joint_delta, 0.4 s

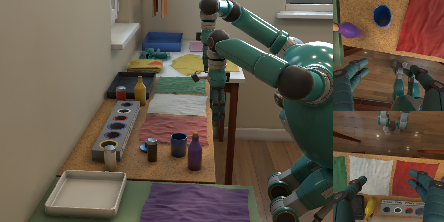R joints 148 45 -78 89 119 -99 -23, 457 6 214, 0 0 -100, -20 98 0, 93, tips 0 -58 146, 12 52 147, -12 52 147. L joints 135 104 -79 121 -66 100 -30, 406 330 148, 0 0 -100, 20 -98 0, 93, tips 0 57 146, 12 -52 147, -12 -52 147. Torso joints 318. Base. Camera 371 1635 663, 14 -92 -37, -99 -15 0

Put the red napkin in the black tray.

R472463516445465486338471t500513500i500481500m500481500 L488448498454485492642473t500489500i500517500m500517500
